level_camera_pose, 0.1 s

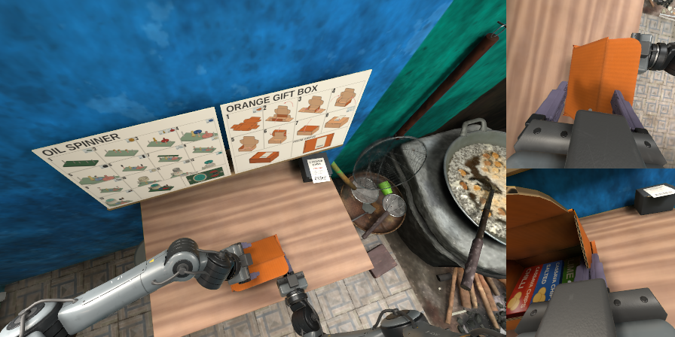R 107 904 40, -28 29 91, 96 4 28, 6. L -10 784 26, 42 90 13, 29 0 -96, 79. Base. Head -12 66. Camera 1843, 0 91 41, 100 0 0
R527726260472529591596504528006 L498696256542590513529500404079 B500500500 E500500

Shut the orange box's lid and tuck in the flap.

R526726260472529591596504528000 L499703254542590512529499404048
